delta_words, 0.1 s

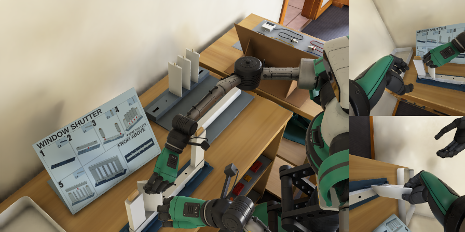R -67 978 620, -59 81 -8, 7 -5 -100, 7, tips 14 36 126, 21 58 127, 5 57 128, -13 70 122, -27 73 109. L 8 867 477, -15 92 36, 98 19 -9, 44, tips 12 -17 124, 21 -76 126, 4 -77 125, -12 -77 121, -28 -79 109. Base. Camera 1174, 0 72 69, 100 0 0

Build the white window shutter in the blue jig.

R down 1 near 1 tipaway 1 cw 4 close 7t502520493i499492498m500486493l500500500 L right 0 open 1t500501500i500500500m499500500r500501500l501500500 B500500500
